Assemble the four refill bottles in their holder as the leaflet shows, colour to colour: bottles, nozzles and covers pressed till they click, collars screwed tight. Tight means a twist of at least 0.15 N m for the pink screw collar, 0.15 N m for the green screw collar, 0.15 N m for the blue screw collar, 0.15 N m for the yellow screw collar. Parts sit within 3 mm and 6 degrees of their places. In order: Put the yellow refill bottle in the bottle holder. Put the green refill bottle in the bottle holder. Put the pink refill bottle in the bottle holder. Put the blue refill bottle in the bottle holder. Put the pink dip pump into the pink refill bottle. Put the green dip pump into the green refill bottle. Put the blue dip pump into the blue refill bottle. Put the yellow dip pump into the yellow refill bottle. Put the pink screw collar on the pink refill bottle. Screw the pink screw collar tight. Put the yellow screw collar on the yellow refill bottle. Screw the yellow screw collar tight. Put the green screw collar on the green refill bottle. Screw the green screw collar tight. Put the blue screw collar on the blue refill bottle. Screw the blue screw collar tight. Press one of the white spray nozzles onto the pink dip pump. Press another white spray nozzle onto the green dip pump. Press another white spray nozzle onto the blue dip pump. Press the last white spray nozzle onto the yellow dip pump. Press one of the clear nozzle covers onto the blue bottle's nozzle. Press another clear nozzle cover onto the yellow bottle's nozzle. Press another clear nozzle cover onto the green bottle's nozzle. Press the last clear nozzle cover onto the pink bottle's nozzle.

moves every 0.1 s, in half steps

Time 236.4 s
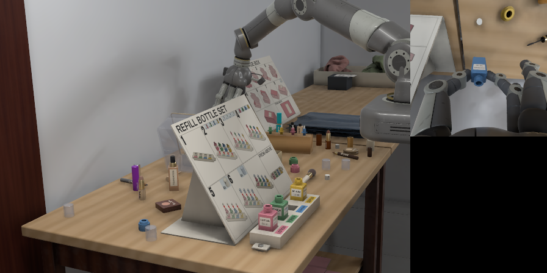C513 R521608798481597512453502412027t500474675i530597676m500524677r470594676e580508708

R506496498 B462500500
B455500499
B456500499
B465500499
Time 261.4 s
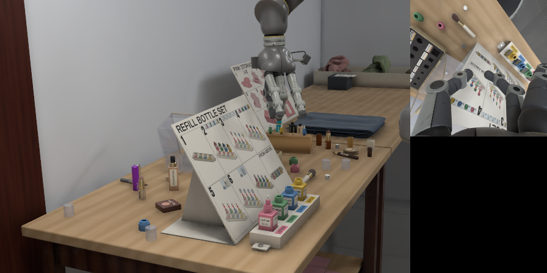C513 R543579646501600493519493402025t500475676i530622659m500523678r470624657e623456635

R514502605503516500500
R512502604500516500500
R511502602500516500500
R510504603502514499500
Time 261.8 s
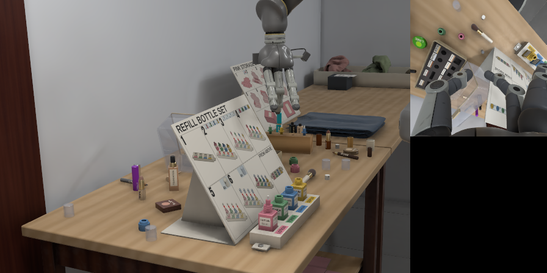C513 R546580669500600493507493400025t500475676i530622659m500523678r470624657e622457641

R508506602502514499500
R508508602503516500500
R507510603501516502500
R507512603501516502500
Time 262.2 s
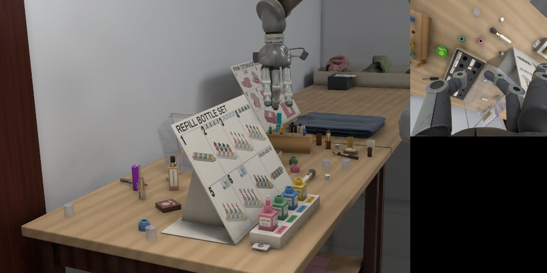C513 R548582692500600493495493400025t500475676i530622659m500523678r470624657e618461650

R507514603503516500500
R506516601502514499500
R506518601500516500500
R506522601501516502500
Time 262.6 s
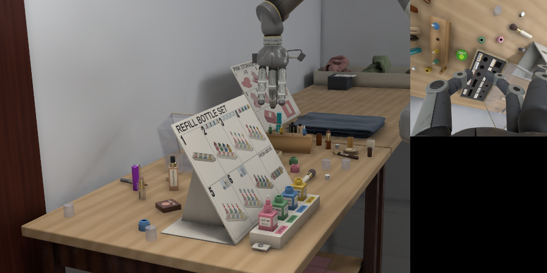C513 R549585715499600493483493402025t500475676i530622659m500523678r470624657e612467661

R504526600503516500500
R503530598503518500500e471544550
R502536597501518502500e471550550
R501544587501518502500e475552552
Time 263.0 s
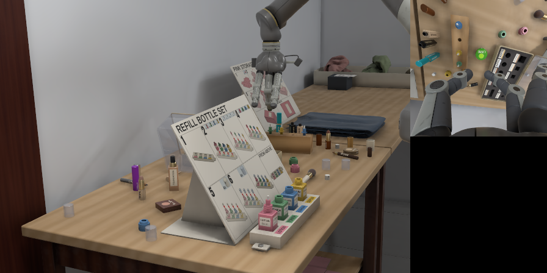C513 R550591735499600494471494404025t500475676i530622659m500523678r470624657e605478673

R501550571503518500500
R500552554503516500500
R500546531501510502500
R500534513501506502500
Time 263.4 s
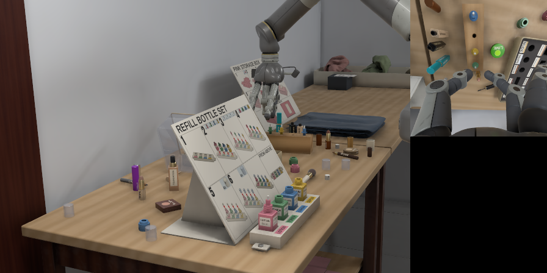C513 R550603750498600494459494409025t500475676i530622659m500523678r470624657e601488682

R500516503
hold
hold
hold
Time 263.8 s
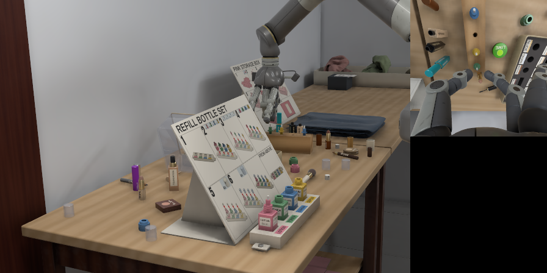C513 R550605750498600495458494409025t500475676i530622659m500523678r470624657e601489683

R500512500
R503524500i500503497m500499500
R504532502t500503499i500502498m500494498r500499501
R503530503t500503500i500503497m500496500r500501500
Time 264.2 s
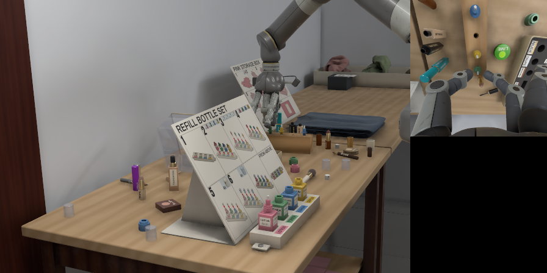C513 R551611751498600495458494409021t500476675i530621660m500520677r470624657e600491684

R501522502t500504500i500503497m500496500
R500512500t500504501m500497501
R500506497t500504500m500496500
R499504498t500505500m500495500
